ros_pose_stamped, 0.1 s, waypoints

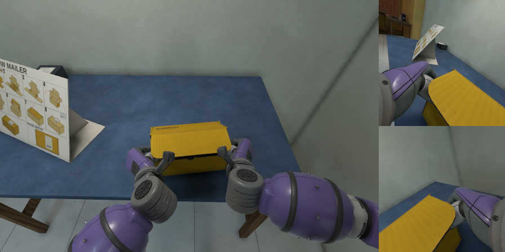R 490 -108 116, 66 44 -61, 56 -83 1, 0, tips 16 36 124, 17 51 125, 6 45 63, -10 43 55. L 465 110 116, 74 -27 -61, -35 -94 -1, 0, tips 17 -36 124, 17 -50 125, 6 -46 63, -10 -43 55. Base. Head 0 48. Camera 138 0 591, 67 0 -74, 0 -100 0
right_pose: {position: {x: 0.4897, y: -0.1076, z: 0.1158}, orientation: {x: -0.858, y: -0.263, z: -0.422, w: 0.125}}
right_gripper: {position: 0.0000}
right_thumb: {thumb_x: 0.0162, thumb_y: 0.0362, thumb_z: 0.1242}
right_index: {index_x: 0.0168, index_y: 0.0507, index_z: 0.1253}
right_middle: {middle_x: 0.0061, middle_y: 0.0446, middle_z: 0.0630}
right_ring: {ring_x: -0.0099, ring_y: 0.0430, ring_z: 0.0555}
left_pose: {position: {x: 0.4653, y: 0.1097, z: 0.1164}, orientation: {x: 0.883, y: -0.163, z: 0.434, w: 0.074}}
left_gripper: {position: 0.0000}
left_thumb: {thumb_x: 0.0168, thumb_y: -0.0357, thumb_z: 0.1240}
left_index: {index_x: 0.0169, index_y: -0.0497, index_z: 0.1246}
left_middle: {middle_x: 0.0063, middle_y: -0.0456, middle_z: 0.0626}
left_ring: {ring_x: -0.0099, ring_y: -0.0429, ring_z: 0.0554}
base: {forward: 0.0000, left: 0.0000, turn_left: 0.000}
head: {pan: 0.001, tilt: 0.836}

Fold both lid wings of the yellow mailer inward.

right_pose: {position: {x: 0.4880, y: -0.1054, z: 0.1061}, orientation: {x: -0.857, y: -0.268, z: -0.420, w: 0.133}}
right_thumb: {thumb_x: 0.0149, thumb_y: 0.0665, thumb_z: 0.1101}
right_index: {index_x: 0.0235, index_y: 0.0178, index_z: 0.1057}
right_ring: {ring_x: -0.0099, ring_y: 0.0430, ring_z: 0.0554}
left_pose: {position: {x: 0.4655, y: 0.1075, z: 0.1057}, orientation: {x: 0.884, y: -0.176, z: 0.425, w: 0.084}}
left_gripper: {position: 0.0002}
left_thumb: {thumb_x: 0.0143, thumb_y: -0.0641, thumb_z: 0.1109}
left_index: {index_x: 0.0236, index_y: -0.0196, index_z: 0.1062}
left_middle: {middle_x: 0.0063, middle_y: -0.0448, middle_z: 0.0632}
left_ring: {ring_x: -0.0099, ring_y: -0.0424, ring_z: 0.0557}
base: {forward: 0.0000, left: -0.0002, turn_left: 0.000}
head: {pan: 0.011, tilt: 0.834}
